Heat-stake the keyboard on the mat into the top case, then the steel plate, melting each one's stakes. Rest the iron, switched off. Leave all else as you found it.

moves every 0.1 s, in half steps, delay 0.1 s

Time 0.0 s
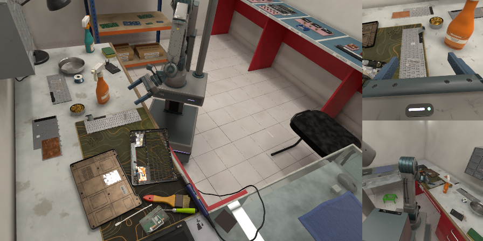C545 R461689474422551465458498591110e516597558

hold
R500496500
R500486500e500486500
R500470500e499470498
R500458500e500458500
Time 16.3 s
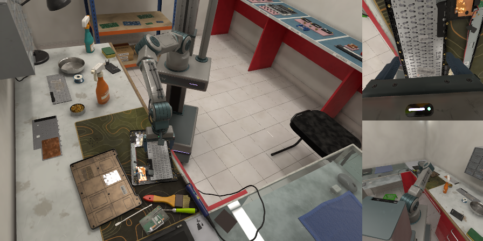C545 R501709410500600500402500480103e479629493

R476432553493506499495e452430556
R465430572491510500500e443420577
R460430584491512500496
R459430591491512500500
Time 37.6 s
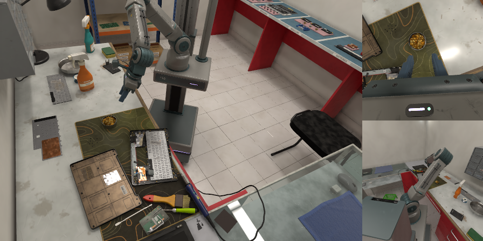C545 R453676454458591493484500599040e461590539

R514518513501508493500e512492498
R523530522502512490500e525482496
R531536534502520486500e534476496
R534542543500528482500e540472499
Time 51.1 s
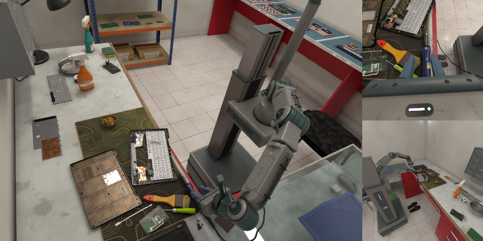C545 R541696354457566562582500557034e612628388

R495510515501502502500
R489520528505504503500
R486528539508504503503
R482534544508504506500
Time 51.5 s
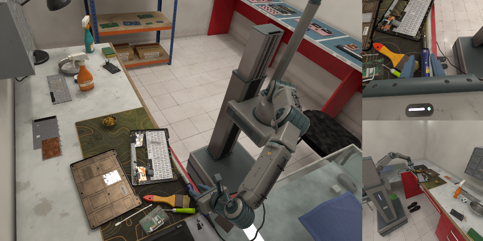C545 R539700360457563565583499556037e612628388

R482534544508506506500
R488534532
R491532521504502502500
R498528510
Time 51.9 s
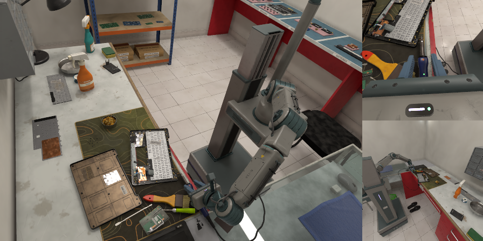C545 R536707367457559568585500553037e611630388

R500526500
R500520497
R500512500
R500504500
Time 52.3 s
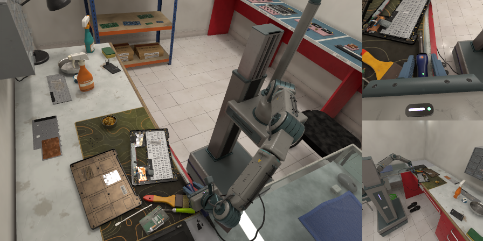C545 R536712367457558569585500553037e610634387

hold
hold
R500502500500500500491
R499502498500500500463
hold
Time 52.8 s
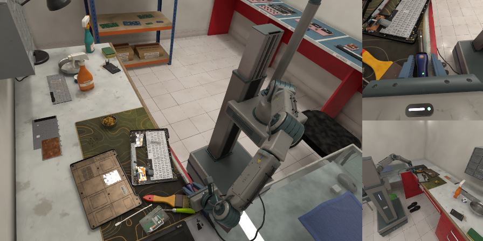C545 R536712367457558569585500553037e610635387

hold
hold
hold
hold
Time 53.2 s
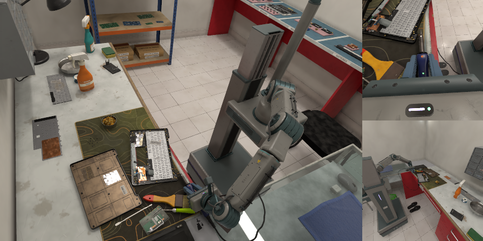C545 R536712367457558569585500553026e610635387

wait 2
R498498507
R493498514
R489498518
R487498519
R490500516
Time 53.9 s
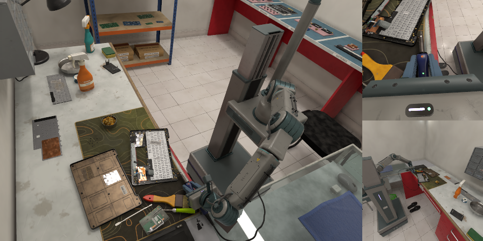C545 R534712369457558569585500553026e610634387

R492500512498500501510
R495500507500500500508
hold
R500500500500500500500
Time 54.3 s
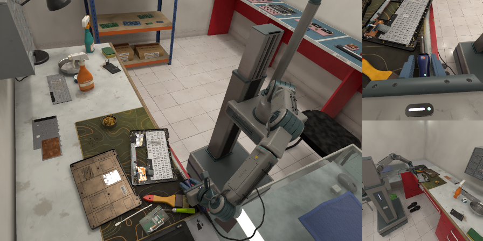C545 R533712372457558569585500553034e609632388

hold
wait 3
R503500497
R506500495500500500497
R511502488
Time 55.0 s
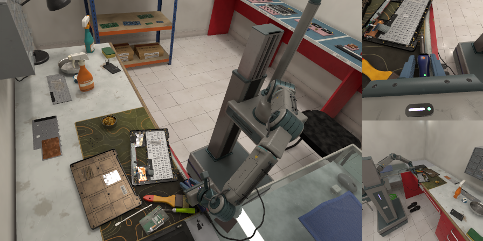C545 R533712372457558569585500553034e609632388

R513502484
R516500481
R516500481
R512500487
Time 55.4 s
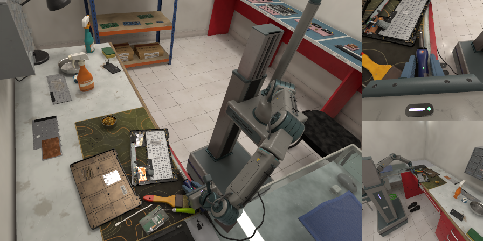C545 R536712368457558569585500553031e611634387

R506500492
R502500496
hold
hold
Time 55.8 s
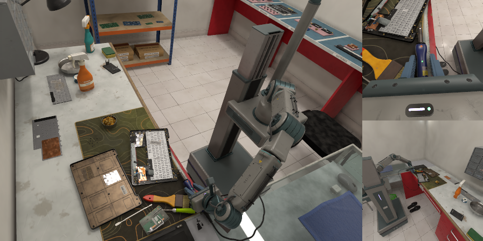C545 R537713367457558569585500553031e611635387

hold
R498500501500500500492
R497500500500500500470
R497500500
hold
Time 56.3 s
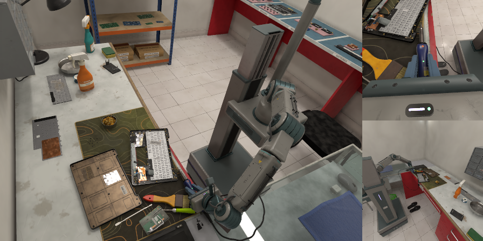C545 R537713367457558569585500553021e611635387

hold
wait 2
R500494500
R500484500
R501468502
